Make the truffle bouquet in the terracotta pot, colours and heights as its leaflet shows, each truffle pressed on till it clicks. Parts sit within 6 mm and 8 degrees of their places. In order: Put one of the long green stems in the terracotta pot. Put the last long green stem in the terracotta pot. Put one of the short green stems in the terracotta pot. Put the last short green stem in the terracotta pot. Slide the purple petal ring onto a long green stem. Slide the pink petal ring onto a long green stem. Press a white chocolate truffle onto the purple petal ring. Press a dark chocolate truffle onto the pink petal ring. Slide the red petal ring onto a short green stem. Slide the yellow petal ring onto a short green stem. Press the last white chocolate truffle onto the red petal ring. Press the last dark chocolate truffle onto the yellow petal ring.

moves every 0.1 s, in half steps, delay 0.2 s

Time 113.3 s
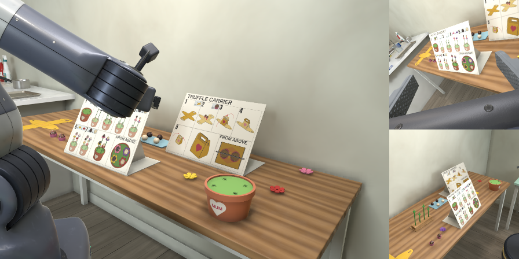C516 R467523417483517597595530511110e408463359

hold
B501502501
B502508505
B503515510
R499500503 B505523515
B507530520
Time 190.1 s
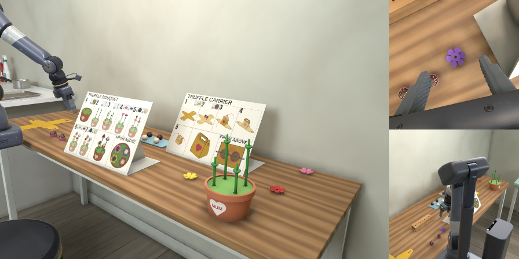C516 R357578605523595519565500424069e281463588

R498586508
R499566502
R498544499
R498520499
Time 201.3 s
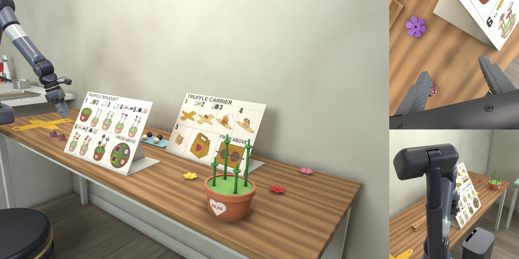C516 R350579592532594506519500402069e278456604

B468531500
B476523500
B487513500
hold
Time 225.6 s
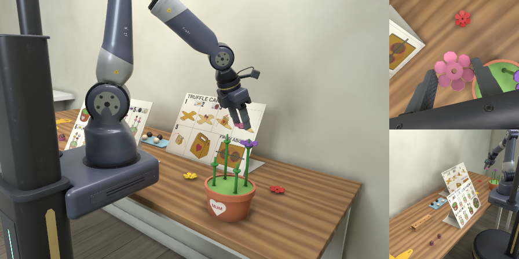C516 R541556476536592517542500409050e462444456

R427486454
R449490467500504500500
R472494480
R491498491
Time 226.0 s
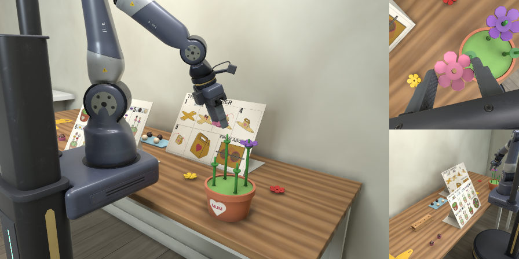C516 R524552465536592515538500408050e440443453

hold
hold
hold
hold
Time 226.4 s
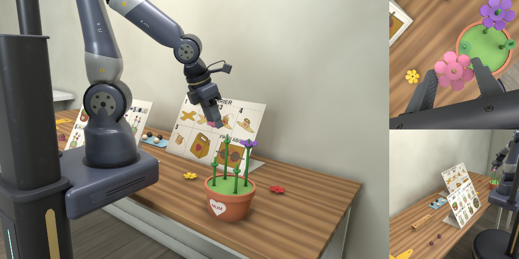C516 R521552463536592515537500407050e435443453

hold
R502500501
hold
R502500501
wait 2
R515502496
R530502492
R536506491
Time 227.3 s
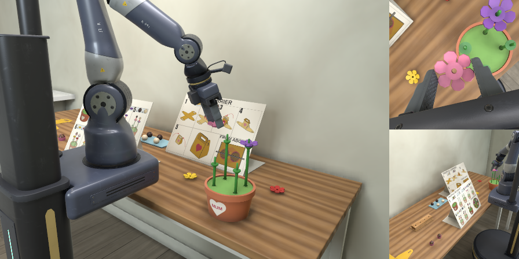C516 R523552463537592515537500407050e437443453

R534508490
R524510492
R515512496
R505512498
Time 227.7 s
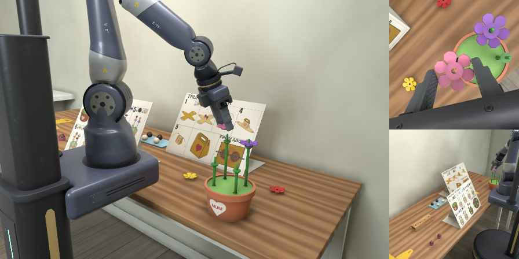C516 R530554461536592515537500407050e446443453

R503512499
R500516500
R498518499
R498518499
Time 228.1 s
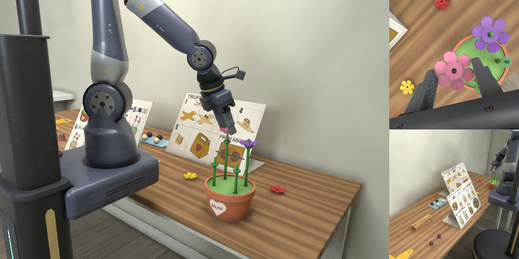C516 R531556461536592515537500407050e449443453

R500520500
R502518501
R500514500
hold
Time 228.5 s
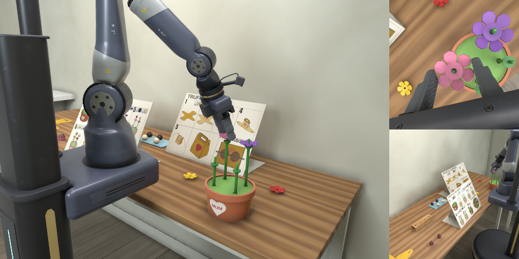C516 R531561461536592515537500407050e454443453

hold
hold
R500500500500500500510
R500500500500500500509
hold
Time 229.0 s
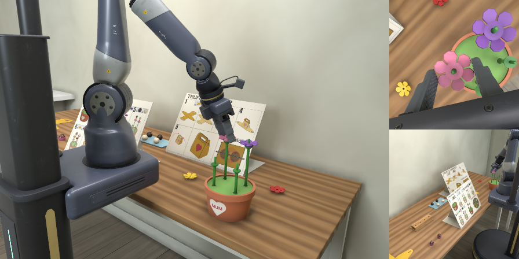C516 R531562461536592515537500407050e455443453

hold
R500492500
R500476500
R497460507500496500487
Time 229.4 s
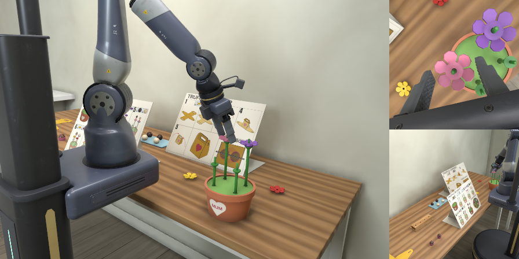C516 R531562461536592515537500407059e455443453

R490450520500492500500
R483458540499484502500
R472476562499474502500
R464492578500468500500
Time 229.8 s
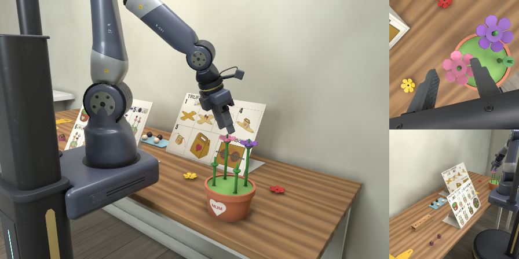C516 R530554463536592516540500408046e446443453

R458498586500466500500
R456500590500464500500
R456500590500462500500
R456500592502462501500
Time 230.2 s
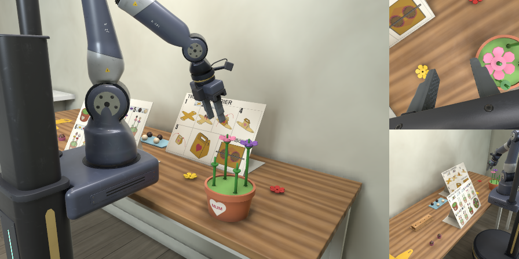C516 R521551481531592523561499421046e439443452

R456500592502462501500
R456502592502462501500
R456502590502462501500
R455504589501462503500
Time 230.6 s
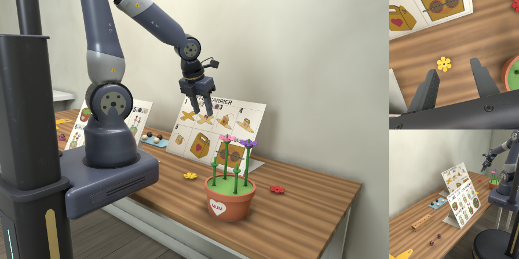C516 R511551501523593530581498441046e442443451

R455506589499464502500
R457510588500464500500
R457510588502462501500
R455512589502462501500
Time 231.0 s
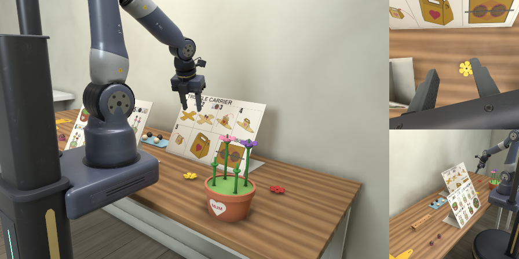C516 R501552521514593534594498466046e448443457

R456514587502462501500
R458516586501462503500
R458520586501464503500
R456522586502464501500
